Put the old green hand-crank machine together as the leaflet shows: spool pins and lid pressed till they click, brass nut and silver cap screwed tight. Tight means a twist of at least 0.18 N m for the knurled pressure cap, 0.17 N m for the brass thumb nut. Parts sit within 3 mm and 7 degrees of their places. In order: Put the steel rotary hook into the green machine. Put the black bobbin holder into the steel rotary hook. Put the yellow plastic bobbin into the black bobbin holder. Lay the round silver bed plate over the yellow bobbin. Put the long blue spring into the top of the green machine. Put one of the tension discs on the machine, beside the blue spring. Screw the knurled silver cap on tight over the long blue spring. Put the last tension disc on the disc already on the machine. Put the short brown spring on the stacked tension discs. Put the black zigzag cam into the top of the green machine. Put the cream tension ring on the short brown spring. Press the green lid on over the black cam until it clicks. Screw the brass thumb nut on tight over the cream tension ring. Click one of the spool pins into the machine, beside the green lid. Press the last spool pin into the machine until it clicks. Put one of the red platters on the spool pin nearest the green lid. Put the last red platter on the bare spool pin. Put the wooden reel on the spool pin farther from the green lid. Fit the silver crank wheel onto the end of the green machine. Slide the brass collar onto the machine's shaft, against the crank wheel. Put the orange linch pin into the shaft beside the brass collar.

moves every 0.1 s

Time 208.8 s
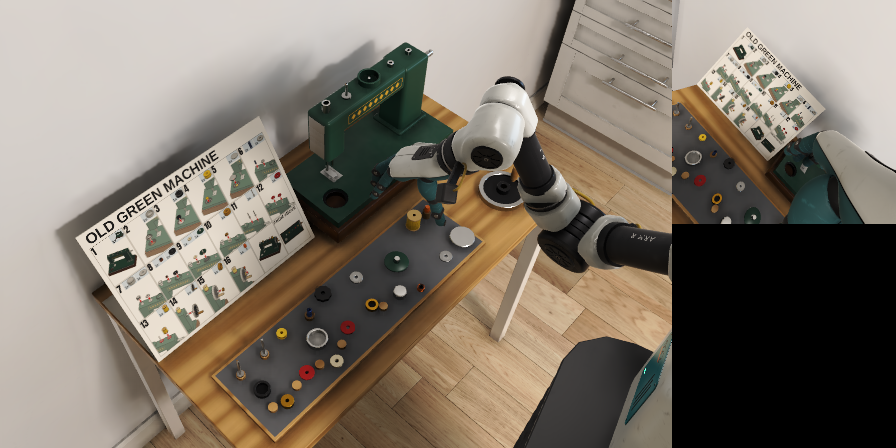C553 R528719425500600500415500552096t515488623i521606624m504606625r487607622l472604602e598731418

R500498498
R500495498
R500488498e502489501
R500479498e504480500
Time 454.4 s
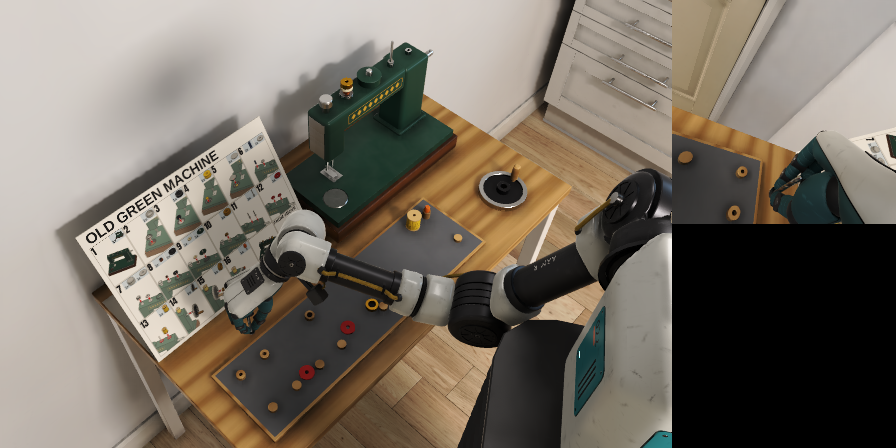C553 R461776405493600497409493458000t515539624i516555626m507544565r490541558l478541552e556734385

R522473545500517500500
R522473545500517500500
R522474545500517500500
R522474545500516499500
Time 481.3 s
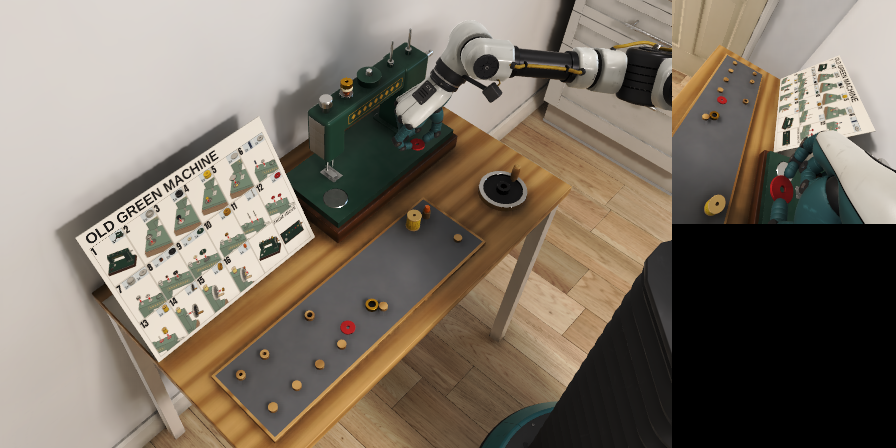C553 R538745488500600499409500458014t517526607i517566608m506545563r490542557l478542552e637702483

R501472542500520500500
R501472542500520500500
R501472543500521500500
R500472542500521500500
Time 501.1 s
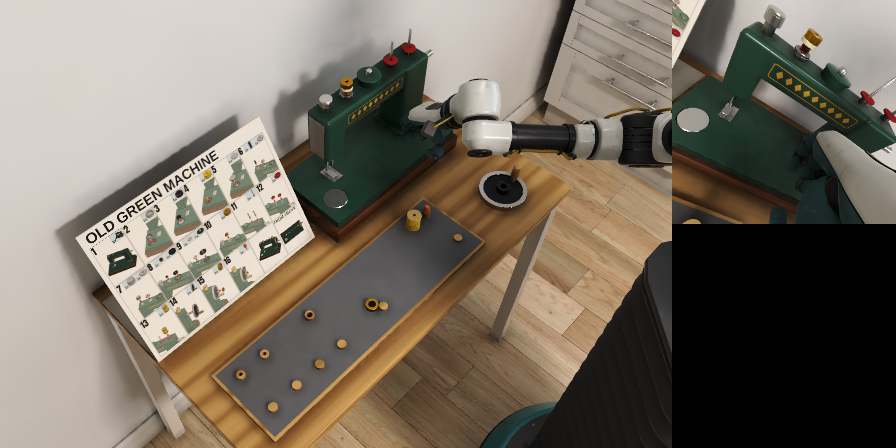C553 R543765496498600498439500580025t516519606i517575608m506544574r490540566l478539559e639724465

R498540459502503499500
R499540460502502499500
R499538466501502499500
R499536473501502499500
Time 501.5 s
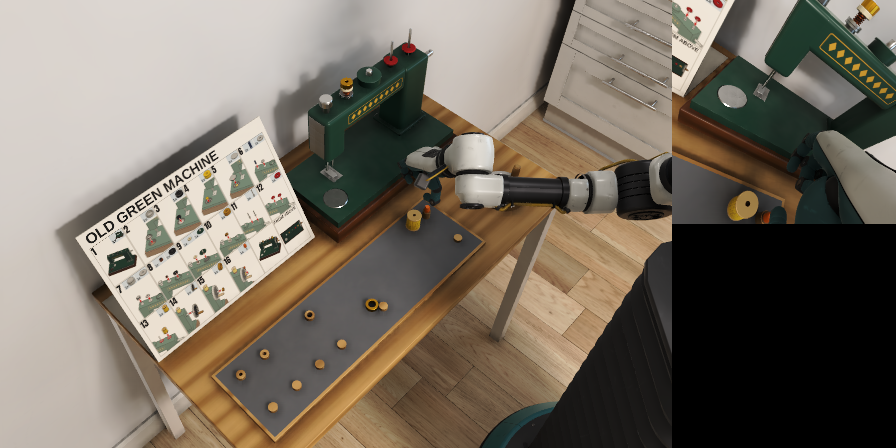C553 R542781482499600500442500581025t516519606i517575608m506544574r490540566l478539559e636736446

R499531484
R500526492
R501517497
R501510499
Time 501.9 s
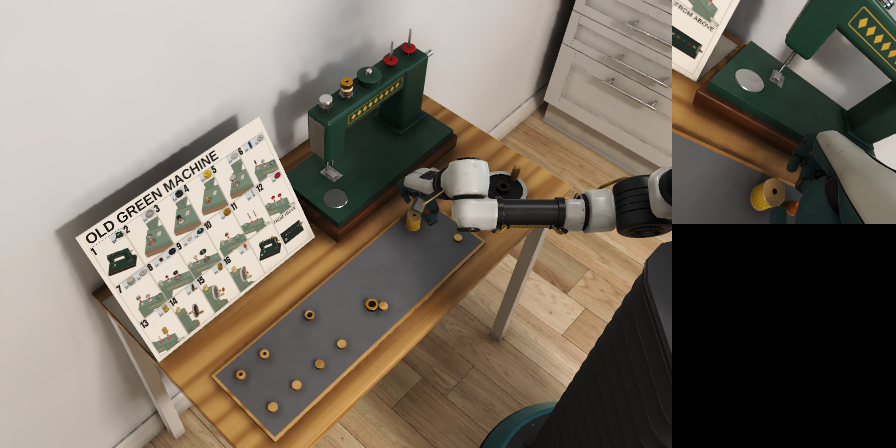C553 R542791479500600500443500582025t516519606i517575608m506544574r490540566l478539559e635738439

hold
R500500499
hold
hold
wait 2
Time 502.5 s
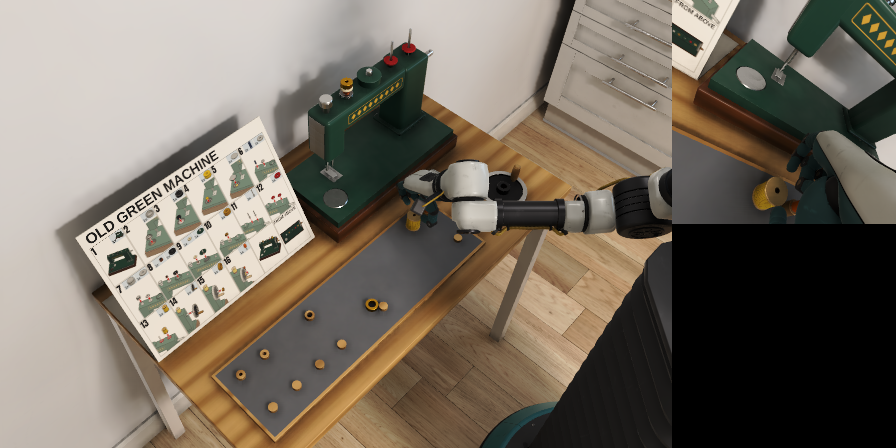C553 R542792479500600500443500582025t516519606i517575608m506544574r490540566l478539559e635738439

R501498500
R500499501
R500499501
hold
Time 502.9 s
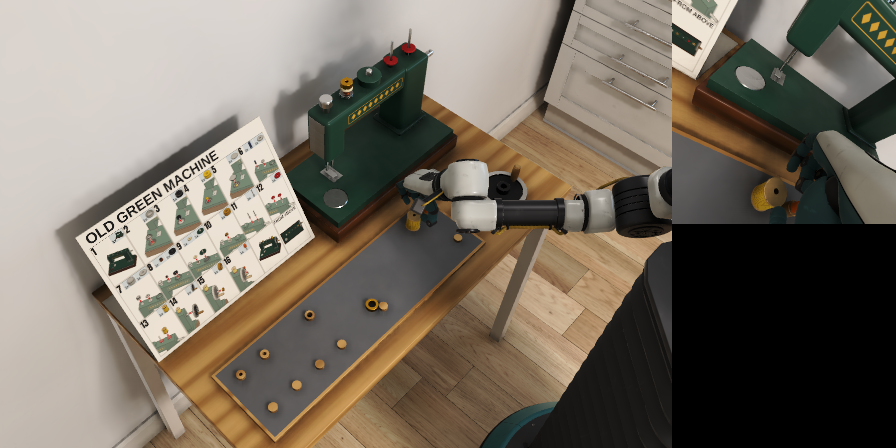C553 R542792479500600500443500582025t516519606i517575608m506544574r490540566l478539559e635738439

hold
R500502499
R500506498
R500511498
R500513498500500500500
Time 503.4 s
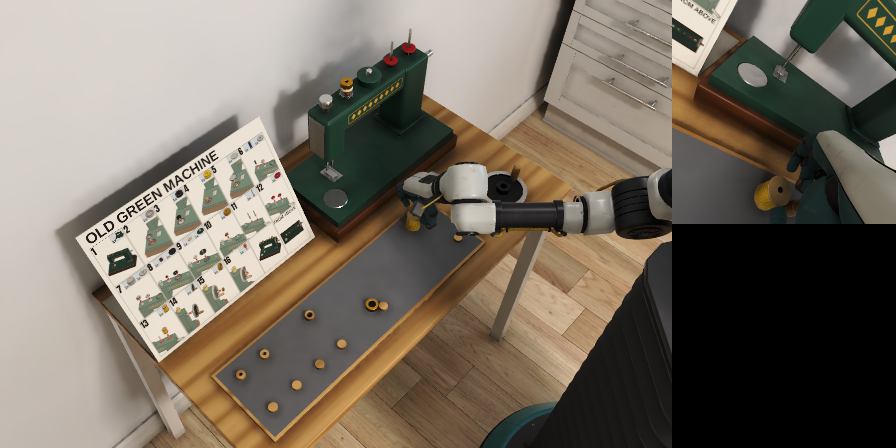C553 R542795479500600500443500582025t516519606i517575608m506544574r490540566l478539559e634738438

R500511499
R500507499
hold
hold
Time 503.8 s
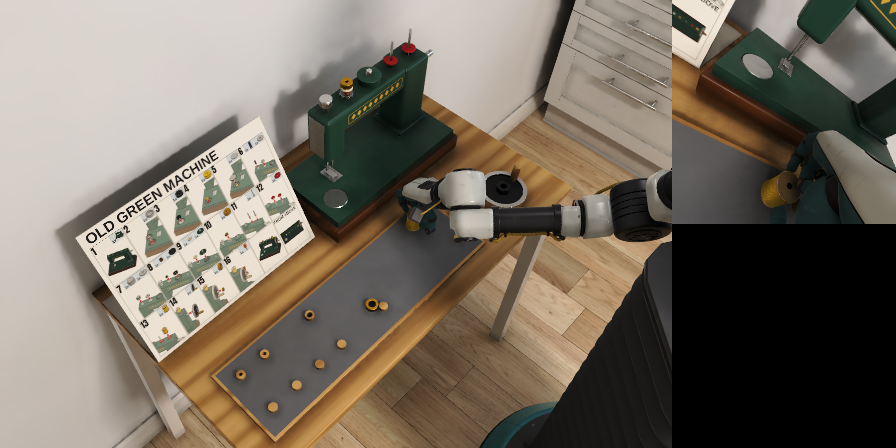C553 R542798479500600500443500582025t516519606i517575608m506544574r490540566l478539559e633739437

hold
R501499499t500504500i500494500
R501500499
Ri501494500
R500499499i501494500
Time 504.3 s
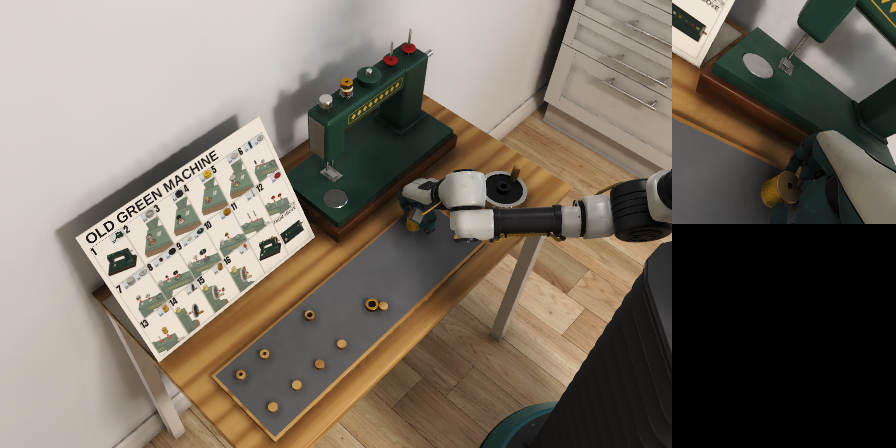C553 R542799479500600500443500582019t516523607i517569608m506544574r490540566l478539559e634739437

Rt501502500i501494500
Rt500499500i500499499
Rt500502499i500498498m500500499r500500499l500500499
Rt500504499i500497498m500500497r500500497l501500497
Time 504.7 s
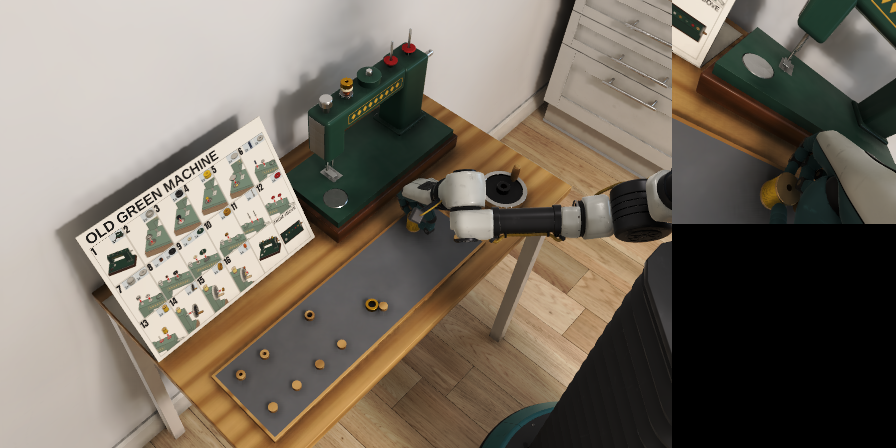C553 R542799479500600500443500582018t517523607i517566608m506544574r490540565l478539559e633739437

hold
Rt501504499i501495499m500500497r500500497l501501497
R500494499t500504499m500500497r500500497
R500489500m500500497l500500498
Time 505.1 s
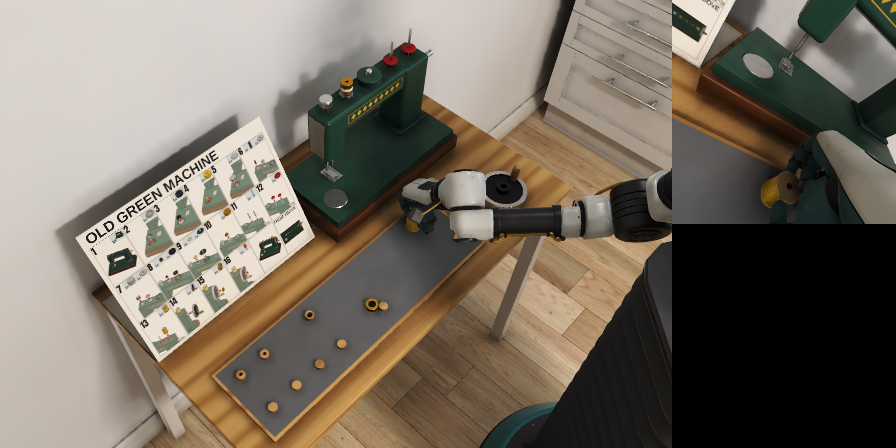C553 R542799479500600500443500582016t517525607i517567608m506544570r491540562l479540556e633739437

R500481502i501494498m500500497r500500497l500500498
R501474506
R501464514500499500500t500503498m500500497r499501498l500501498
R502459521500498500500
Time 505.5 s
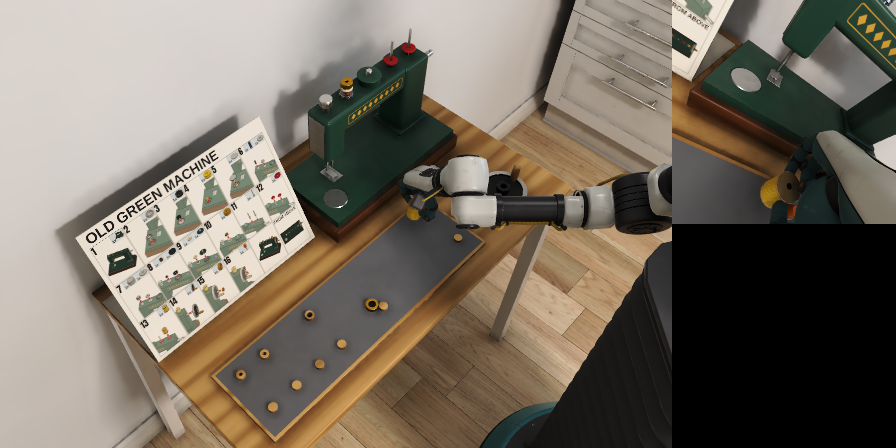C553 R542789482500600500442500582015t517525607i518567608m506544566r490540559l479540553e635737442

R502454528500497500500
R502452532m500501498r500501499l500501499
R501450534500498499500
R501450534500497499500
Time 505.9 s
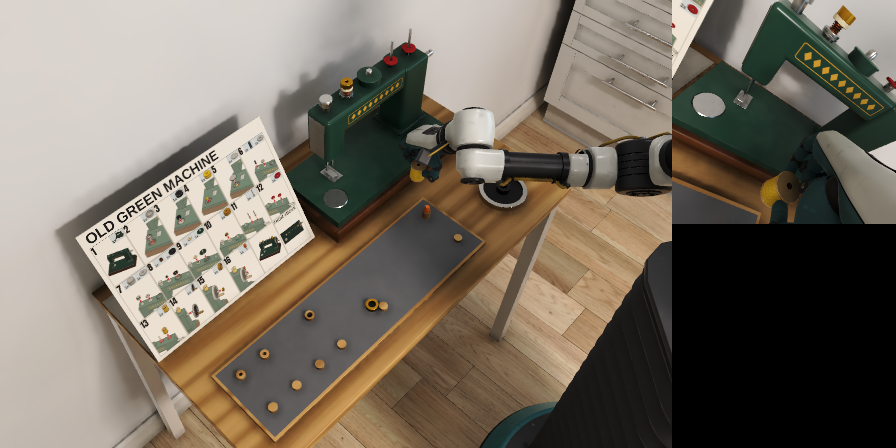C553 R543771494500600500440500580016t517525607i518567608m506545564r490541557l478542552e637729457

R501450534500497500500r500501499
R502451534500497500500
R502451534500498500500
R502450534500497500500
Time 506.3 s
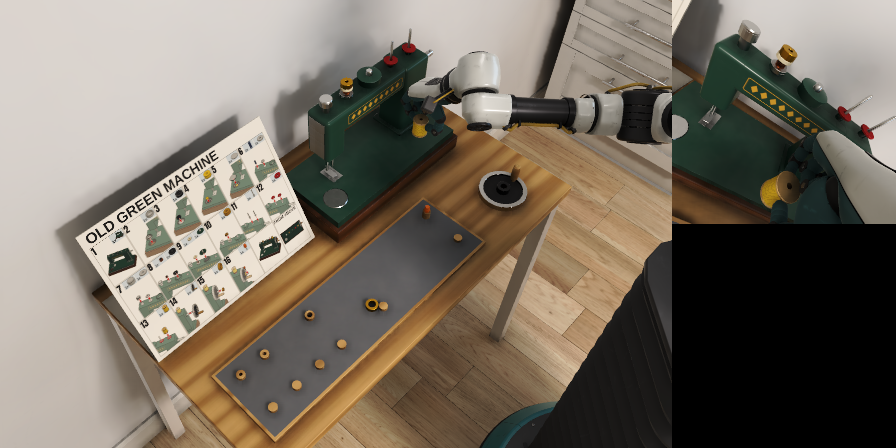C553 R543754507500600500437500577016t517525607i518567608m506545563r490542557l478542552e639714475

R502451533
R502450534500497500500
R501451534
R501451534501497500500
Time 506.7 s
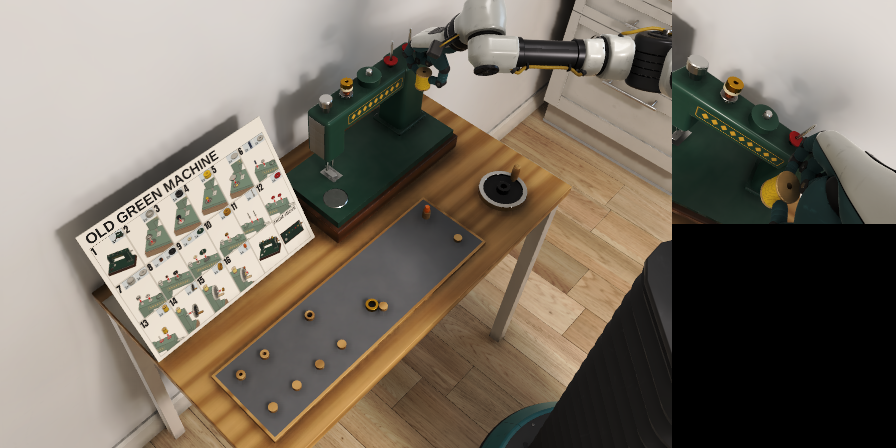C553 R544735521500600500434500575016t517525607i518567608m506545563r490542557l478542552e640694487

R500453535
R499457537501497501500
R496470537
R492482538500498500500
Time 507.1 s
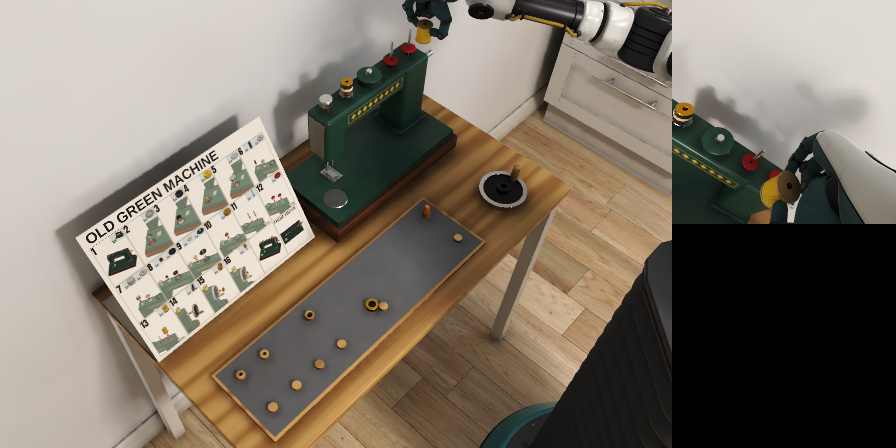C553 R544716538499600500431499573016t517525607i518567608m506545563r490542557l478542552e634688489

R489494534500498500500
R488502530
R492508520501499499500
R496509510
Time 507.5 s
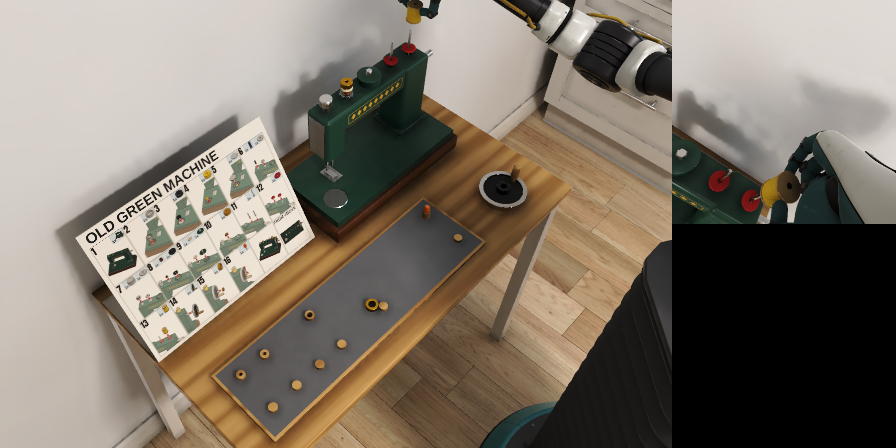C553 R540716550499600499430500571016t517525607i518567608m506545563r490542557l478542552e615690482

R500506502
hold
R502500498
hold
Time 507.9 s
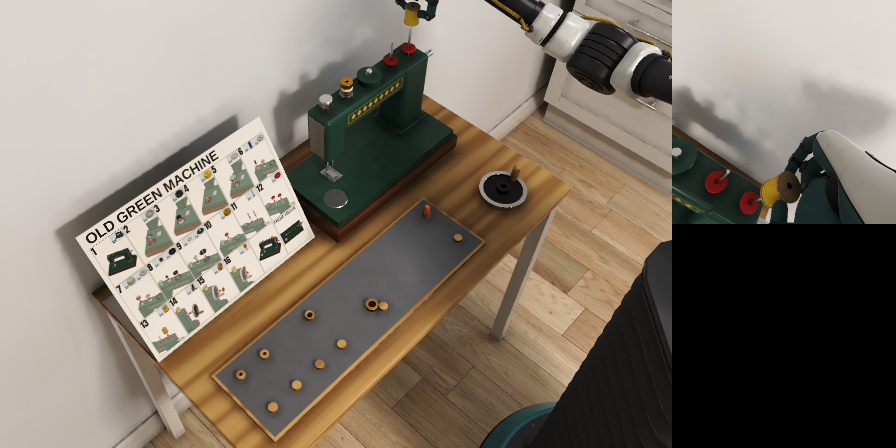C553 R539718552500600500430500571016t517525607i518567608m506545563r490542557l478542552e613690481

hold
hold
hold
R502497497
hold
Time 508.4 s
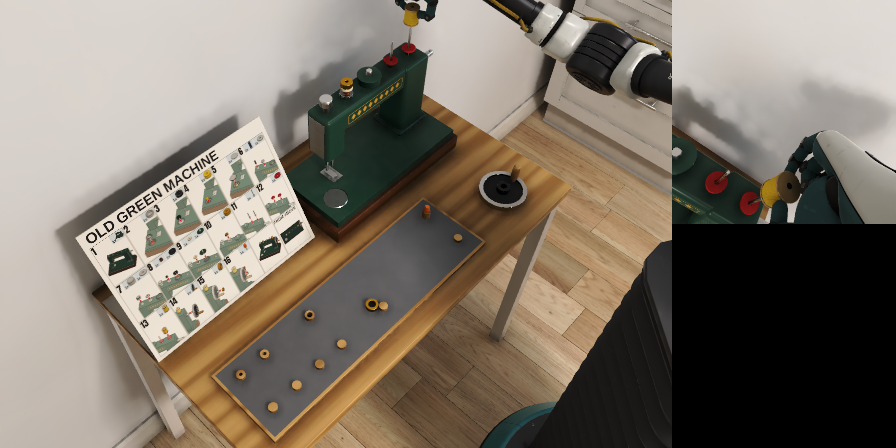C553 R539718552500600500430500571016t517525607i518567608m506545563r490542557l478542552e613690481

hold
R502498498
hold
hold
R502500498
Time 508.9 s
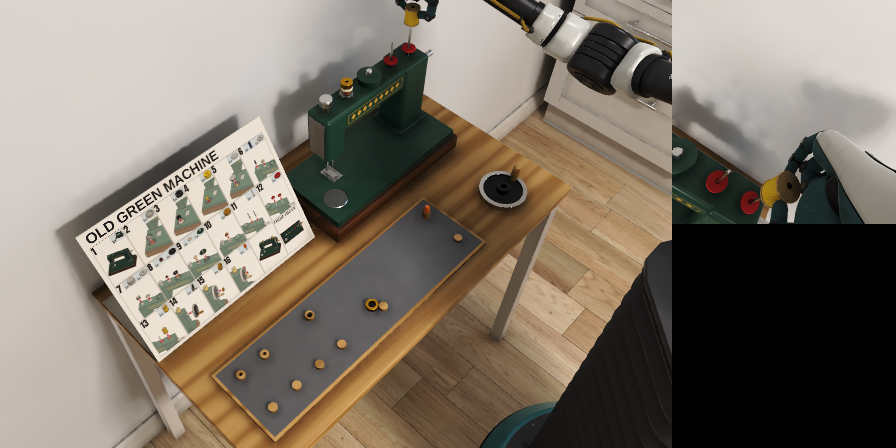C553 R539718552500600500430500571016t517525607i518567608m506545563r490542557l478542552e613690481

R502503498
R502506499
R501508499
R501511498
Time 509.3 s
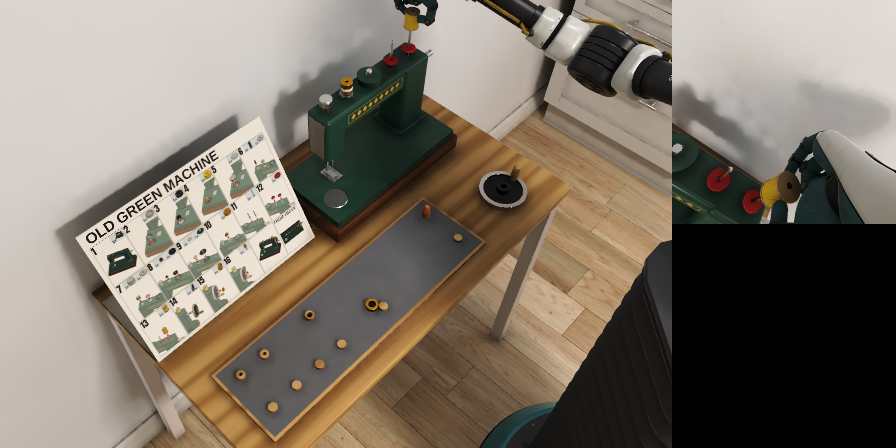C553 R539722552500600500430500571016t517525607i518567608m506545563r490542557l478542552e614691480

R502513498
R502516498
R502519498
R501520498
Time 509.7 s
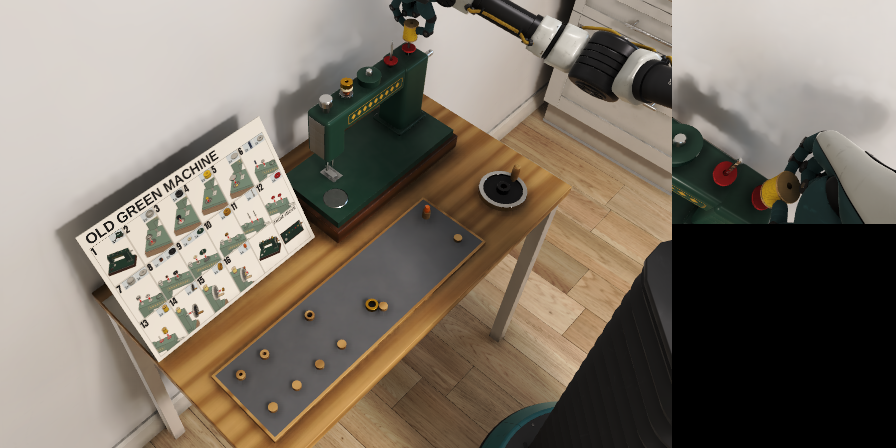C553 R539729552500600500430500571016t517525607i518567608m506545563r490542557l478542552e615694480

R501517498
R502511498
R502505498
hold
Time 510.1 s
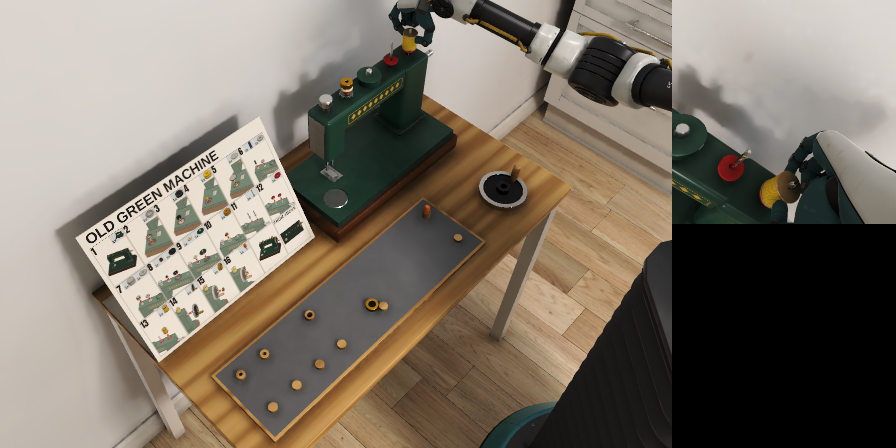C553 R539734552500600500430500571016t517525607i518567608m506545563r490542557l478542552e615695479

hold
hold
Rt500501499i501497499
R501497498t500501500i500499500
Rt500498500i500502500
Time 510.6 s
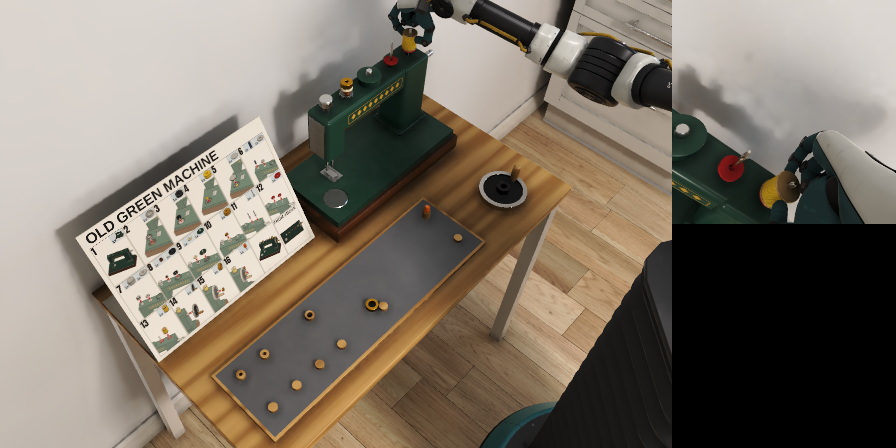C553 R539734552500600500430500571016t517525607i518568609m506545563r490542557l478542552e615695479

R502496498t499495500i499504500
R502490498t499492501i499507499m500499503r500499502l500499501
R502482498t499495500m500499506r500500504l500498503
R501474498t500499499i499503499m500500506r500499503l501497504
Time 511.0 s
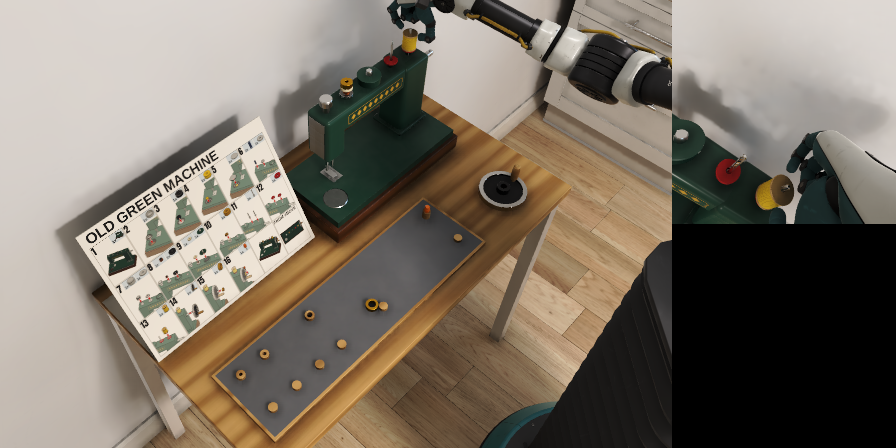C553 R539730552500600500430500571026t516518607i517575608m506544568r490542559l478540554e615695479

R502470498m500500506r500499506l501499505
R502471499i500499500m500500505
R502477499t500501500r500499504l500500503
R502487498r500500502
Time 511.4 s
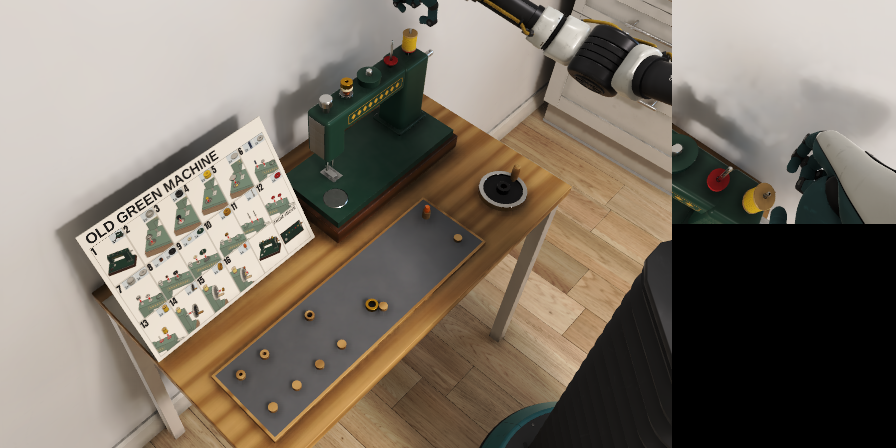C553 R539720552500600500430500571025t516519606i516574608m506544573r490540565l479539558e614691481

Rm500500501
R501497498r500500501l500500501
hold
hold
Rt500500501i500501502m500500501
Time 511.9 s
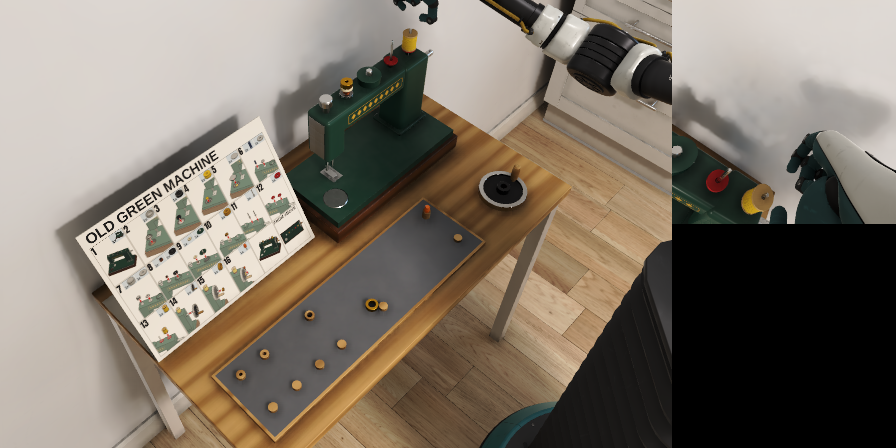C553 R539720552500600500430500571024t516520606i516574608m506544574r490540566l478539559e613691481

Rt501495508i500508510m499500511
Rt501485516i501520516m498513534
Rt500475515i505526513m499544547
Rt500474507i505519505m501557536
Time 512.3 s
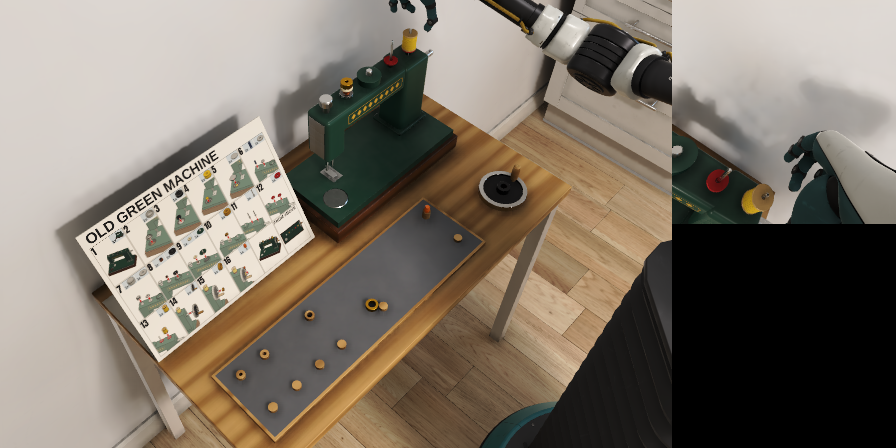C553 R539720552500600500430500571071t517499624i519600625m504570619r490540566l478539559e613691481

Rt499485501i506507501m502540515
Rt499493499i504504499m502524501
R502498498
Rt499498500
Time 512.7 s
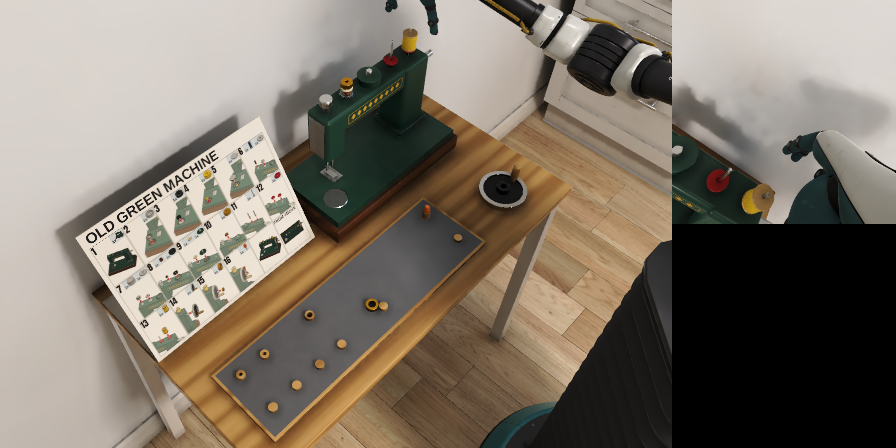C553 R539720552500600500430500571096t516489623i524605624m507604625r490540566l478539559e614691481

Ri500501500
hold
Rt500503501i500497501m500497500
R501496498t500514501i500488501m500487500
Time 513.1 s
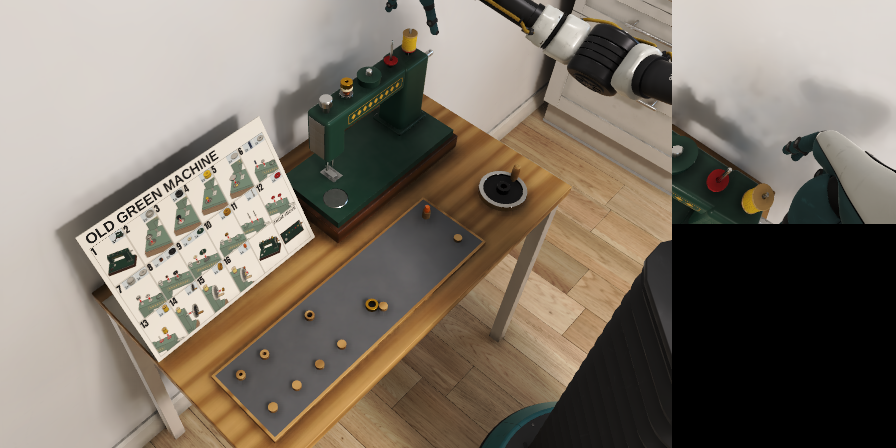C553 R539720552500600500430500571096t515489624i524604625m507604625r490540566l478539559e614691481

R501492496t500513501i500486501
R500490488500503500500t500508500i500494500m500499500
R499488478501506501500t500516501i499492501m500492500r500500499l501500499
R499492464501511500500t500504500i500498500m500497500r499500500l501500500
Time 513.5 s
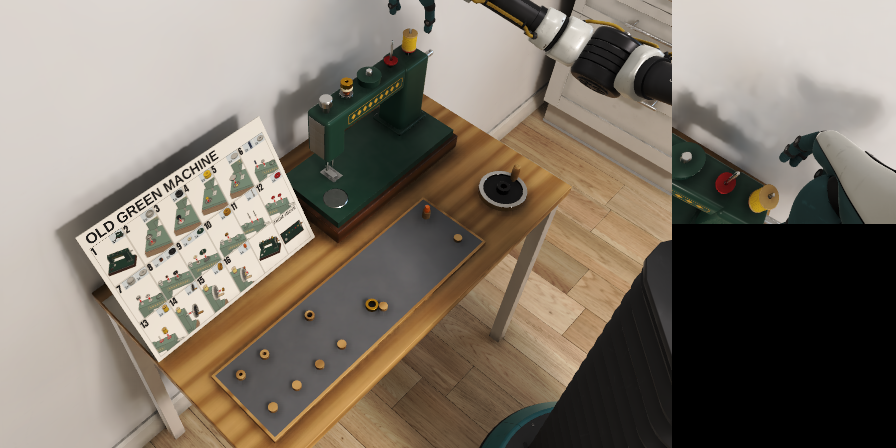C553 R538717548500600501432500574075t515504625i524592626m507595625r490540566l479539559e616692481

R501496452501515500500t501519499i499490500m500489499r500500498l500500499
R506504447500517500500t500494499i500501499m500499500r500500501l500500501
R512509449500517500500r500500501
R521517458500518500500m500503501
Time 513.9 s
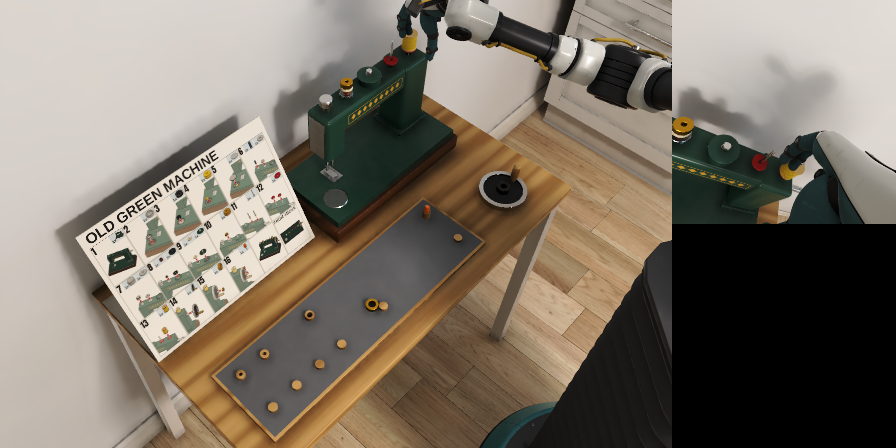C553 R541719527500600502453498588070t515505624i523590625m507590625r490540566l479539560e624700481

R528525469500518500500
R535533480500518500500
R538538486500518500500
R540540489501518500500
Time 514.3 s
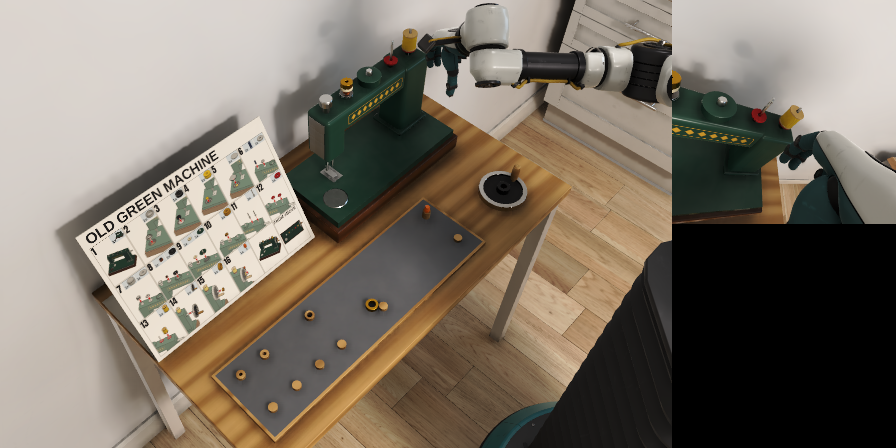C553 R555734519500600503476497597073t515503624i523590625m507591626r490540566l479539560e639700484

R539539489500518500500
R539539488500518500500
R539540488500518500500
R539541489501518499500
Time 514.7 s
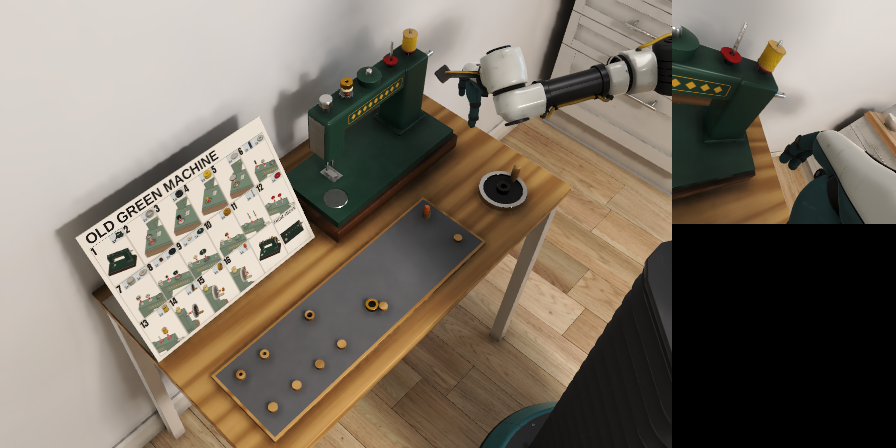C553 R570750515500600504501496600073t515503624i523590625m507591626r490540566l479539560e651697486

R539541490501518499500
R538540489501518500500
R539540489501518500500
R539540489501518500500
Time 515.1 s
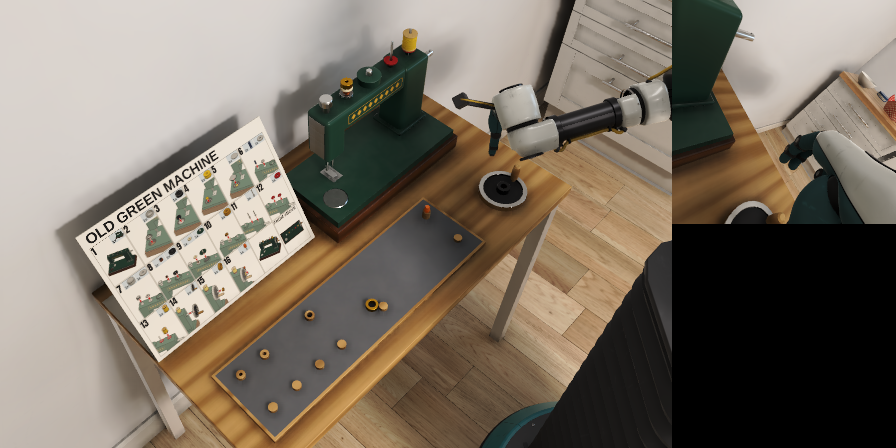C553 R586767510501600505526494596073t515503624i523590625m507591626r490540566l479539560e659708480

R536538490501517500500
R529536492500514500500
R520532494500509500500
R510524496500505500500
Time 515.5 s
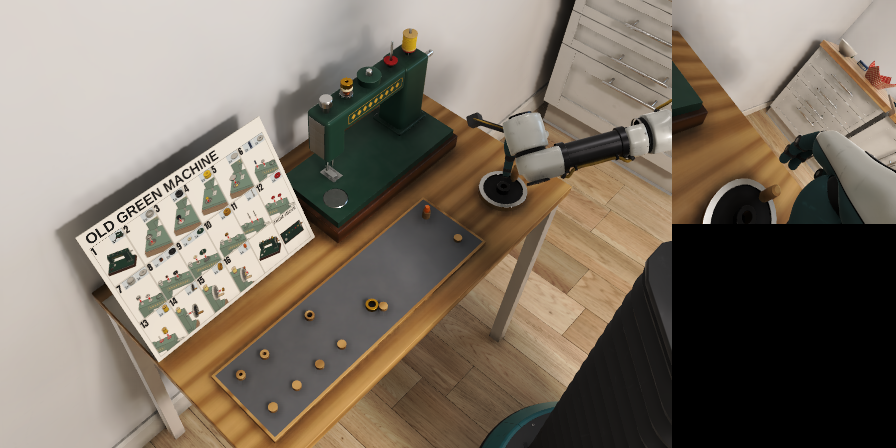C553 R597782508502600505542494591073t515503624i523590625m507591626r490540566l479539560e664717471

R504515497
R500506499
hold
R499499499
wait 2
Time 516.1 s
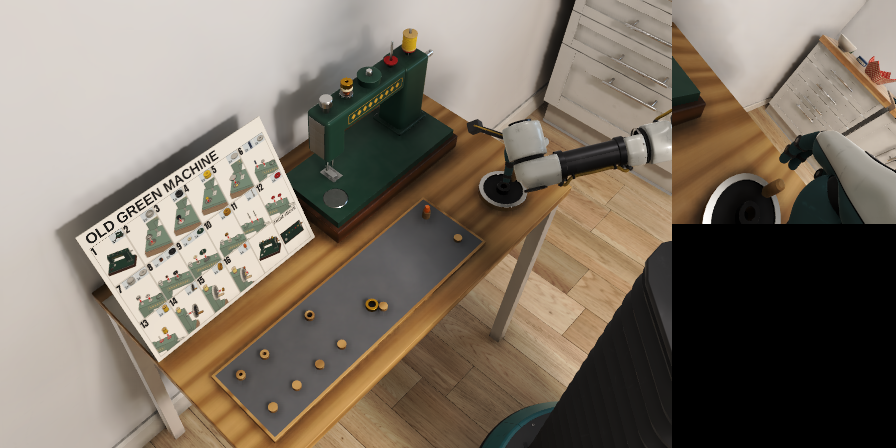C553 R597785507502600505543494590073t515503624i523590625m507591626r490540566l479539560e664721468

hold
hold
R498499500
R498499501
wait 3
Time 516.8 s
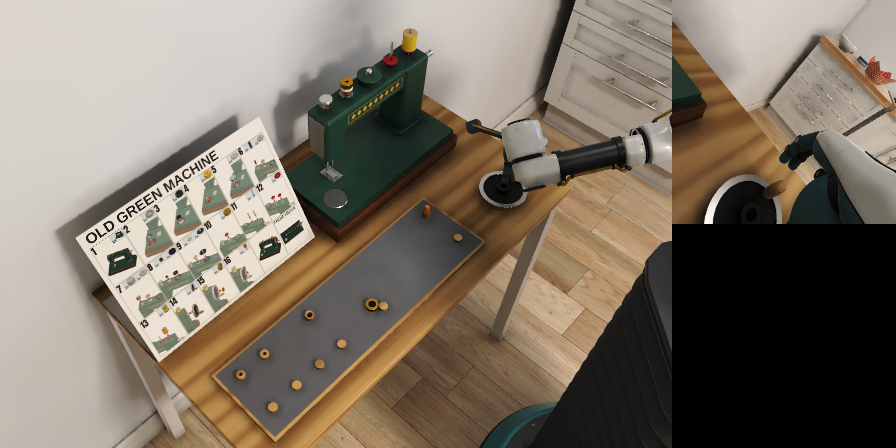C553 R597785508502600505543494590073t515503624i523590625m507591626r490540566l479539560e663721468

R500499498500503499500
R500500498500507499500
R500502498500512500500
R500504497500516500500
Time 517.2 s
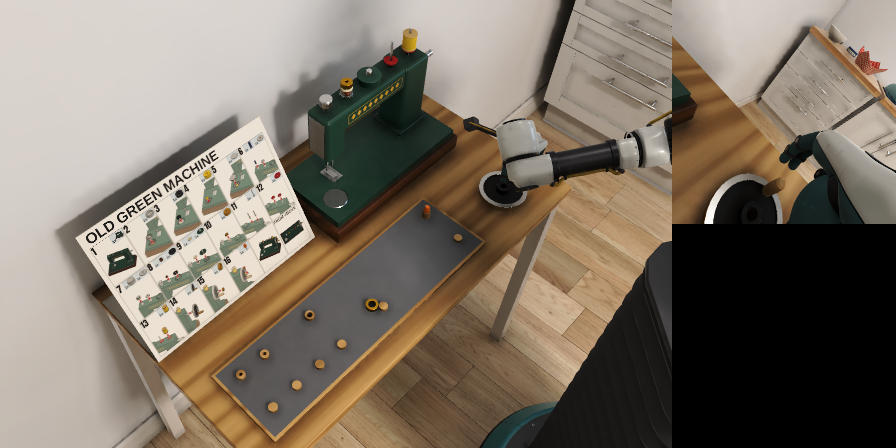C553 R597786508503600505553494585073t515503624i523590625m507591626r490540566l479539560e661723466

R501506497500518500500
R500507497500517500500
R500513498500512500500
R500519498501507500500
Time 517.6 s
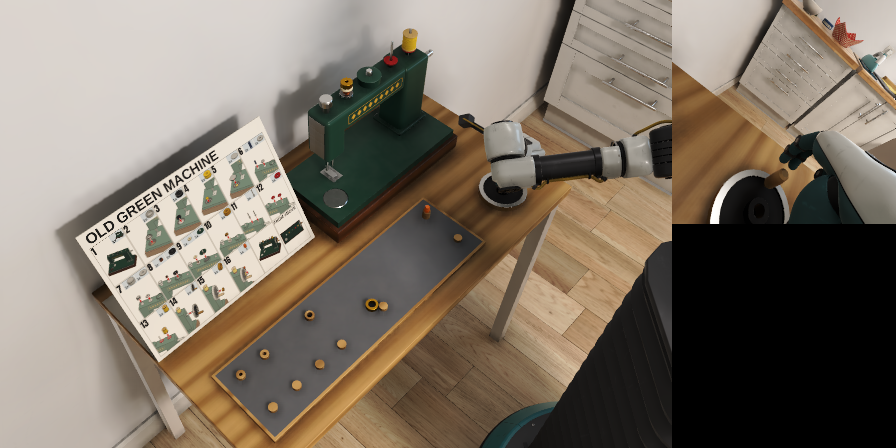C553 R598790507504600504569494572073t515503624i523590625m507591626r490540566l479539560e654727462

R501522499
R500520499
R500514499500500500500
R500508499
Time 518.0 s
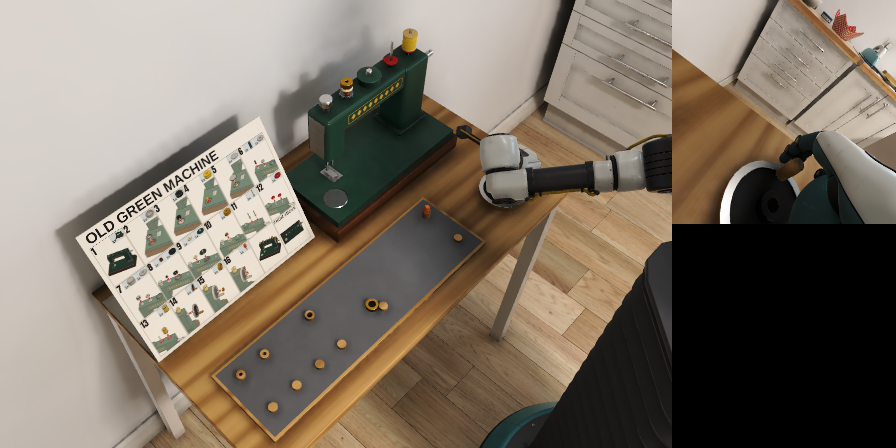C553 R598798507504600504570494571073t515503624i523590625m507591626r490540566l479539560e651731457

hold
hold
hold
R499499499t500507500i500494500m500495499
hold
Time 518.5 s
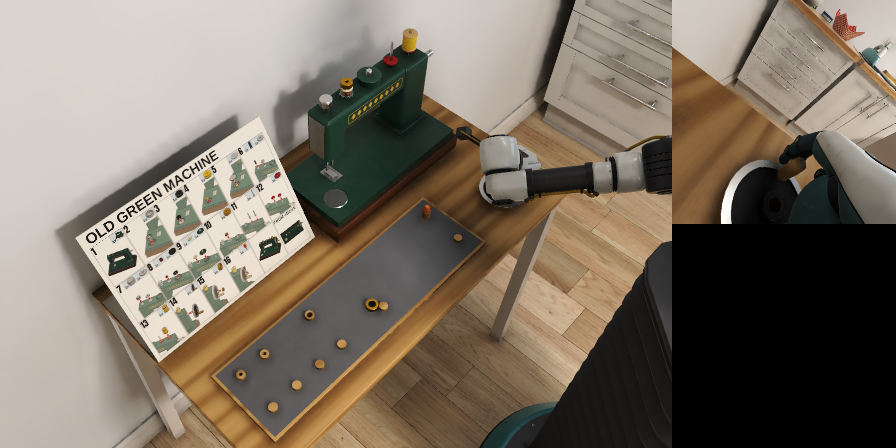C553 R598799507504600504570494571070t515504624i523589625m507589625r490540566l479539560e650731457

R499500499t500506500i500494500m500495500
R500499499t500505500i500494500m500495500
Rt500505500i500499500m500495500
Rt500501500i500499500m499500500
Rt500511499i500494500m500496499r500500498l500500499
Rt501522497i499488499m500491498r500500497l500500497
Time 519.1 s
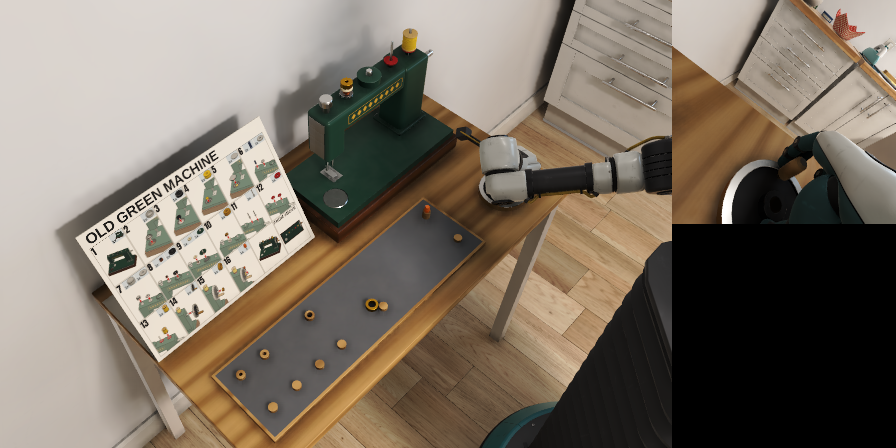C553 R598799507504600504570494571058t515511624i524584625m506584625r490540566l479539560e650731456

Rt502529495i499485499m500486498r500500497l501500497
Rm500487498r500500497l501501497
R500495499t502530494i498483498m500485497r500500497l501501497
R500490499r500500497
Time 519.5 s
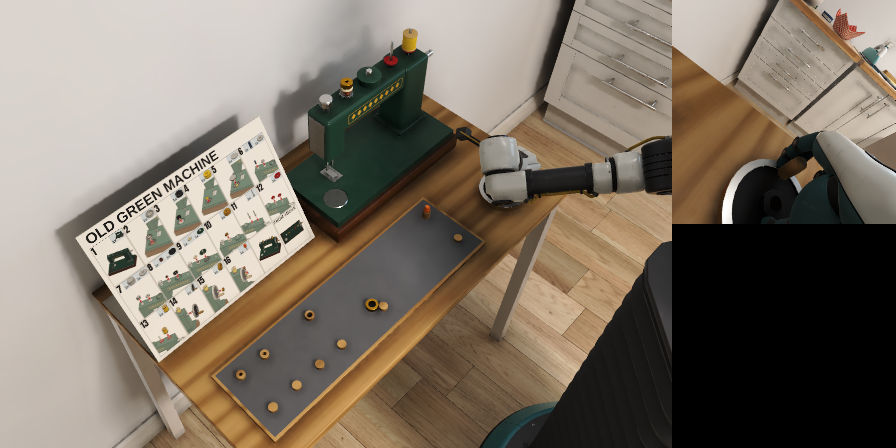C553 R598799507504600504570494571054t515513624i525582625m506582625r490540562l479540556e650731456

R500483500r500500497l500500498
R500476500r500501497l500500498
R499470499
R497469498499500501500m501487497r500501498l500501498
